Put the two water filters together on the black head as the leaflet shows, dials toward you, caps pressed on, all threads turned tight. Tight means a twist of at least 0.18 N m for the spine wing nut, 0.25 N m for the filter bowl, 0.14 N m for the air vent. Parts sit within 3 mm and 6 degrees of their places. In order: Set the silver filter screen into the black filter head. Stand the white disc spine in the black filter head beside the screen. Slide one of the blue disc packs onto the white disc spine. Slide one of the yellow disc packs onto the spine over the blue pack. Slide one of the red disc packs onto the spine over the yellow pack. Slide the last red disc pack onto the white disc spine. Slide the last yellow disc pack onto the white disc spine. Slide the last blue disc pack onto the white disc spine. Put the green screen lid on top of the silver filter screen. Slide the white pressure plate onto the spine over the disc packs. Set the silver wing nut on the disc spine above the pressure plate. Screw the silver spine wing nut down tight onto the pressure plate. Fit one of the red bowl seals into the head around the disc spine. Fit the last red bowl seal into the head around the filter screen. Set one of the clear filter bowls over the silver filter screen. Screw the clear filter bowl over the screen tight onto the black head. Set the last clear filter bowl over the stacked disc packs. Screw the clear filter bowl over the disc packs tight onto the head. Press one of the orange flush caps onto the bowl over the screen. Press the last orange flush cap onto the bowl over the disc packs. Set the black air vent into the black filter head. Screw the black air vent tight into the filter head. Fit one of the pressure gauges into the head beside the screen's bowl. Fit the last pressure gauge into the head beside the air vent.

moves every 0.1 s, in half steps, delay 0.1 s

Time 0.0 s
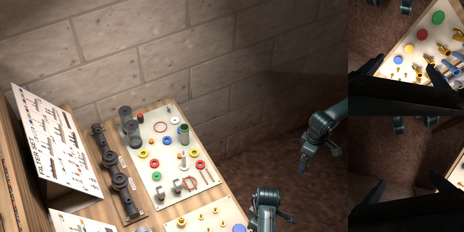C551 R604840463500600500440499420110e668797503 L554843399500600500440500420110e546800326

hold
R500498500 L500498500
R500490500e500490500 L500490500e500490500
R500480500e500478500 L500480500e500478500
R500468500e500468500 L500468500e500468500
R500460500e500462500 L500460500e500462500
R500452500e500456500 L500452500e500456500
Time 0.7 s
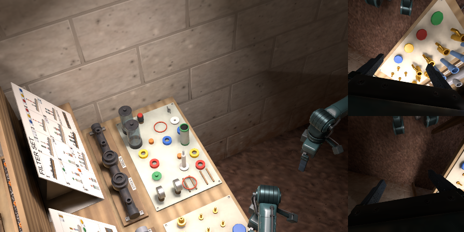C551 R604836463500600500440499420110e668794503 L554839399500600500440500420110e546796326

R500444500e499450498 L500444500e501450502
R500450500e500452500 L500450500e500454500
R500454500e500454500 L500454500e500454500
R500458500e500456500 L500458500e500456500
R500456500e500456500 L500454500e500456500
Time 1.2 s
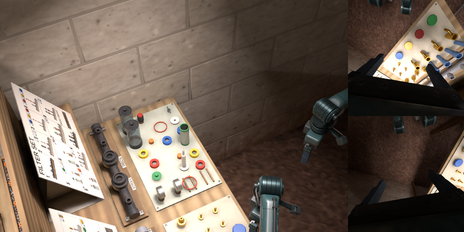C551 R604823463500600499440499420110e668781503 L554826399500600500440500420110e546784326

R500454500e500456500 L500454500e500456500
R500458500e500456500 L500458500e500456500
R500458500e500456500 L500458500e500456500
R500456500e500456500 L500456500e500456500
R500456500e500456500 L500456500e500456500
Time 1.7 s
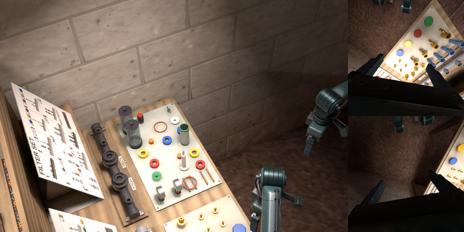C551 R604812463500600499440499420110e668770503 L554815399500600500440500420110e546772326

R500456500e500456500 L500456500e500456500
R500456500e500456500 L500456500e500456500
R500456500e500456500 L500456500e500456500
R500456500e500458500 L500458500e500456500
R500458500e500458500 L500460500e500458500
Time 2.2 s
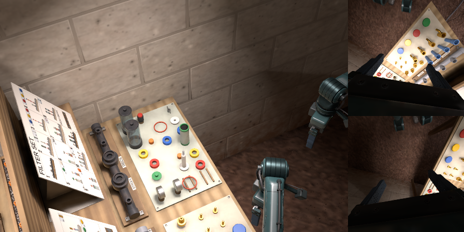C551 R604800463500600499440499420110e668758503 L554803399500600500440500420110e546761326

R500458500e500458500 L500458500e500458500
R500458500e500458500 L500458500e500458500
R500460500e500460500 L500460500e500458500
R500460500e500460500 L500460500e500460500
R500462500e500460500 L500460500e500460500
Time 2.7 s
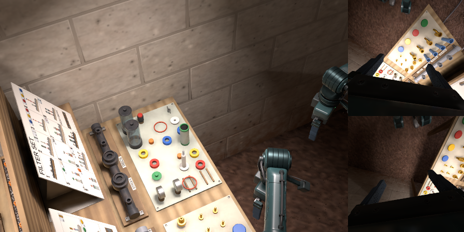C551 R604789463500600499440499420110e668747503 L554792399500600500440500420110e546749326

R500466500e501462502 L500466500e499462498
R500474500e501466502 L500474500e499466498
R500484500e501478502 L500486500e499478498
hold
hold
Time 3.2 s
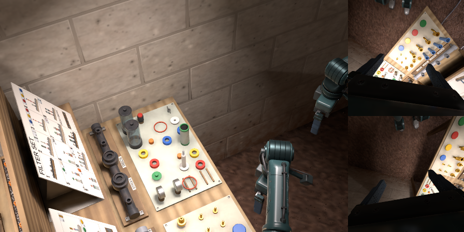C551 R604781463500600500440499420110e668739503 L554784399500600500439500420110e546741326

R500500500
hold
hold
L500498500 B501499501
B503497505
B506494512
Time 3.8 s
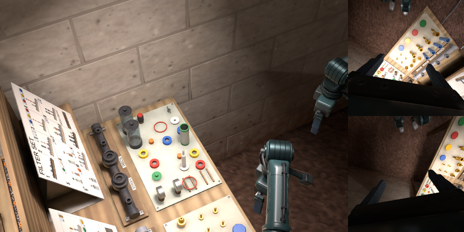C551 R604781463500600500440499420110e668739503 L554784399500600500440500420110e546741326

B511490520
B515486528
B520482536
B523479543
B527476548
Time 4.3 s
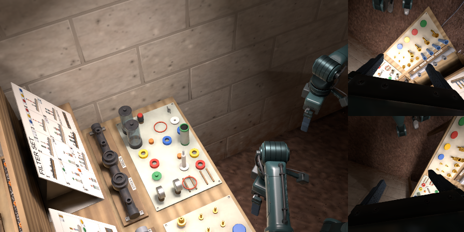C551 R594781467500600500448499414110e656739511 L550784398500600500447500415110e549741325

B530473554
B533471559
B536469564
B539467568
B541465572
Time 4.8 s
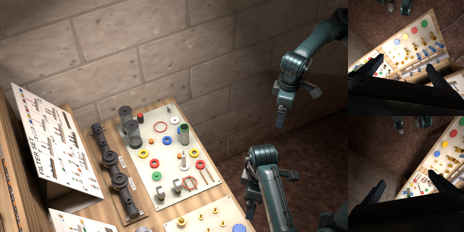C551 R572781472500600499467499406110e625739528 L543784396500600500466500406110e557741324

B542464575
B543464577
B544463577
B544462578
B544462578
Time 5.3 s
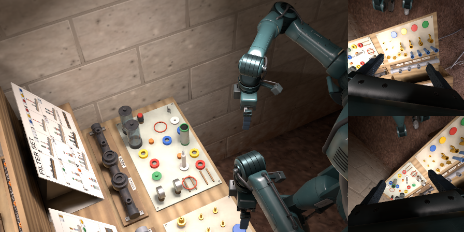C551 R541781471500600500494500400110e578739539 L534784390500600500493500400110e567741324

B543464576
B543465575
B541466572
B538467568
B536469564
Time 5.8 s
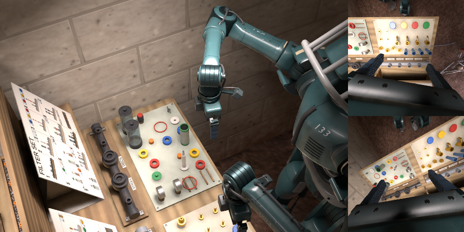C551 R512781462500600500521499402110e529739538 L527784382501600500520500402110e577741328

B533471560
B531473556
B527475550
B523479543
B519482536
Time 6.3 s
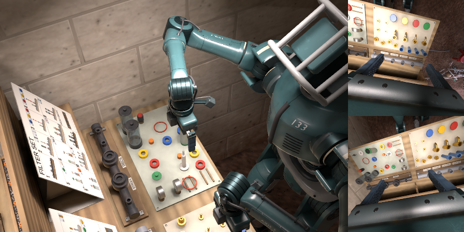C551 R493781451500600500541499409110e493739527 L524784376501600500540500408110e584741333

B516486528
B512489521
B507493514
B503497506
hold
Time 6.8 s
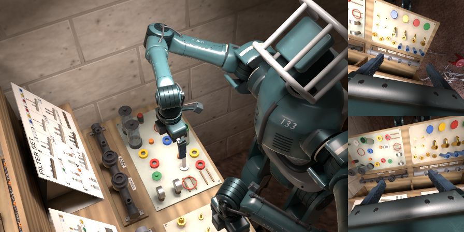C551 R486781445501600500548499412110e477739520 L523784373501600500547500412110e587741335

hold
hold
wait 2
R500500500500502500500
R502504499499506498500
R502506499498510497500e497512502
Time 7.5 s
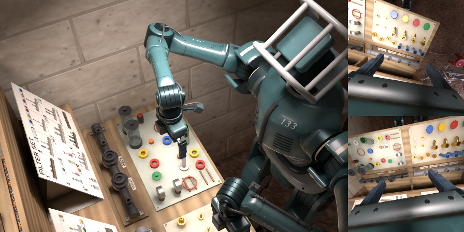C551 R486781445500600500548499412110e477739520 L523784373501600500547500412110e587741335

R504508499498514497500
R504510499497518495500e495522503
R504512499496524493500e493532504
R504516499496530493500e492540506
R504518499494534492500e494538509
